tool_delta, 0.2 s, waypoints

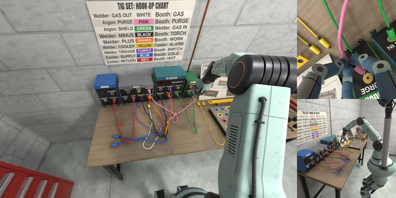R 362 549 596, -2 96 29, -49 -26 83, 2, tips 0 -5 147, 15 7 147, -3 4 148. Base. Head -8 46. Camera 685, 0 72 69, 100 0 0

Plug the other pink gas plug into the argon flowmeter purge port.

R495508500498498502504t500514492i482491490m519487486 B500500500 E502500
